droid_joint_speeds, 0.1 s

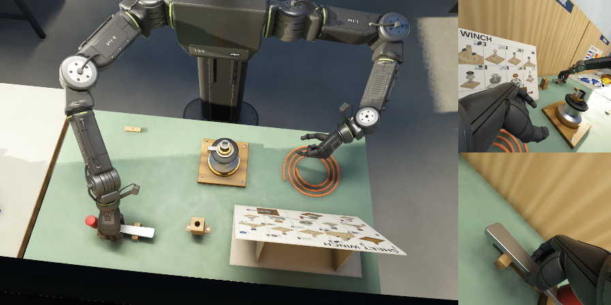R joints 92 33 -124 64 80 -29 42, 684 -250 816, 0 0 -100, 100 7 0, 19, tips 14 24 104, 17 56 105, 4 55 105, -10 53 102, -23 50 92. L joints 103 97 -119 112 148 -44 -16, 398 292 950, -21 -80 -57, -97 26 -1, 25, tips 13 -13 105, 13 -65 106, 6 -37 62, -8 -34 55, -18 -33 50. Torso joints 673. Camera 840 64 1819, -41 0 -91, -9 100 4

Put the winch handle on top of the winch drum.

[0.05, 0.02, 0.01, 0.04, 0.01, -0.04, -0.01, 0.94, 0.000, 0.000, 0.000, 0.000, 0.000, 0.000, 0.000, 0.000, 0.000, 0.000, 0.000, 0.000, 0.000, 0.000, 0.000, 0.00, 0.00, 0.00, 0.00, 0.00, 0.00, 0.00, 0.68, 0.000, 0.000, 0.000, 0.000, 0.000, 0.000, 0.000, 0.000, 0.000, 0.000, 0.000, 0.000, 0.000, 0.000, 0.000, 0.000]
